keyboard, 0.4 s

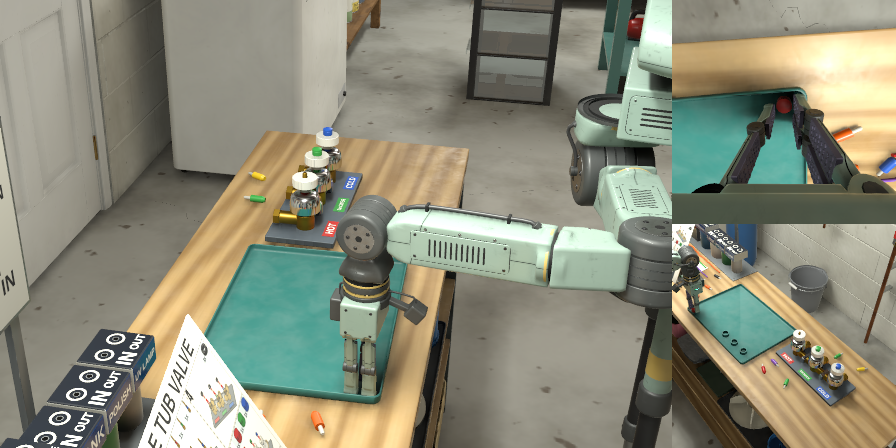R 48 842 1104, 0 100 0, -26 0 -97, 23. Camera 869, 1 47 88, 100 -1 0

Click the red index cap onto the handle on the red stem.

> x23
